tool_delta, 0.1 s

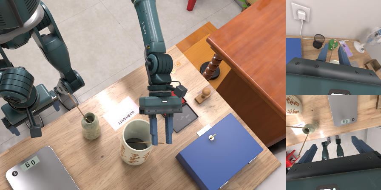R -204 845 293, 0 100 0, -79 0 -61, 110. L 138 848 244, 7 39 -92, -95 -24 -18, 32. Camera 1120, 9 91 40, 100 -10 0

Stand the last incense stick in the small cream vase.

R500500500 L500500516500500500500
